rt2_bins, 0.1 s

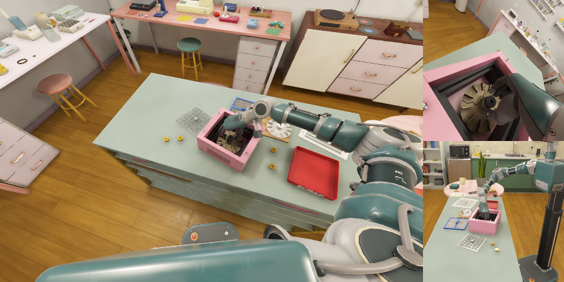R 505 -131 71, 1 0 -100, 25 97 0, 34, tips 15 22 124, 24 71 125, 7 71 125, -10 41 65, -21 39 59. Base. Head -5 58. Camera 122 -11 666, 53 -4 -85, -9 -100 0

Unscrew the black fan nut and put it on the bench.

0 128 128 128 130 128 100 164 128 128 128 128 128 128 128 128 128 128 128 128 128 128 128 128 128 128 128 128
